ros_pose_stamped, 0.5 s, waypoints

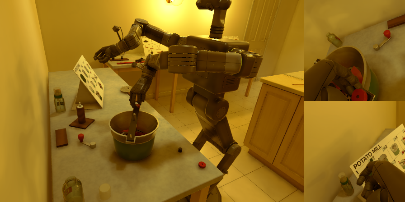R 526 -297 333, 74 20 -64, 25 -97 0, 27, tips 16 17 106, 16 76 107, 6 44 74, -10 40 66, -22 39 60. L 394 -41 170, 0 0 -100, -86 -51 0, 24, tips 15 -25 125, 24 -65 127, 6 -65 126, -10 -40 66, -22 -39 60. Base. Camera 722 721 584, -43 -80 -43, -89 45 5
right_pose: {position: {x: 0.5262, y: -0.2966, z: 0.3327}, orientation: {x: -0.899, y: -0.116, z: -0.420, w: 0.056}}
right_gripper: {position: 0.0275}
right_thumb: {thumb_x: 0.0159, thumb_y: 0.0175, thumb_z: 0.1064}
right_index: {index_x: 0.0163, index_y: 0.0762, index_z: 0.1074}
right_middle: {middle_x: 0.0061, middle_y: 0.0437, middle_z: 0.0741}
right_ring: {ring_x: -0.0100, ring_y: 0.0403, ring_z: 0.0663}
right_little: {little_x: -0.0215, little_y: 0.0388, little_z: 0.0598}
left_pose: {position: {x: 0.3944, y: -0.0412, z: 0.1701}, orientation: {x: 0.869, y: -0.495, z: 0.000, w: 0.002}}
left_gripper: {position: 0.0242}
left_thumb: {thumb_x: 0.0149, thumb_y: -0.0253, thumb_z: 0.1249}
left_index: {index_x: 0.0244, index_y: -0.0645, index_z: 0.1266}
left_middle: {middle_x: 0.0061, middle_y: -0.0646, middle_z: 0.1259}
left_ring: {ring_x: -0.0098, ring_y: -0.0401, ring_z: 0.0661}
left_little: {little_x: -0.0217, little_y: -0.0393, little_z: 0.0598}
base: {forward: 0.0000, left: 0.0000, turn_left: 0.000}

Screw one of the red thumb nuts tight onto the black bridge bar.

right_pose: {position: {x: 0.5254, y: -0.2958, z: 0.3321}, orientation: {x: -0.899, y: -0.116, z: -0.420, w: 0.056}}
right_gripper: {position: 0.0282}
right_thumb: {thumb_x: 0.0159, thumb_y: 0.0172, thumb_z: 0.1062}
right_index: {index_x: 0.0168, index_y: 0.0769, index_z: 0.1073}
right_middle: {middle_x: 0.0061, middle_y: 0.0439, middle_z: 0.0743}
right_little: {little_x: -0.0213, little_y: 0.0387, little_z: 0.0598}
left_pose: {position: {x: 0.3944, y: -0.0412, z: 0.1701}, orientation: {x: 0.746, y: -0.666, z: -0.002, w: 0.000}}
left_gripper: {position: 0.0046}
left_thumb: {thumb_x: 0.0173, thumb_y: -0.0509, thumb_z: 0.1169}
left_index: {index_x: 0.0219, index_y: -0.0477, index_z: 0.1211}
left_middle: {middle_x: 0.0060, middle_y: -0.0525, middle_z: 0.1208}
left_ring: {ring_x: -0.0098, ring_y: -0.0400, ring_z: 0.0636}
left_little: {little_x: -0.0207, little_y: -0.0393, little_z: 0.0578}
base: {forward: 0.0000, left: 0.0001, turn_left: 0.000}
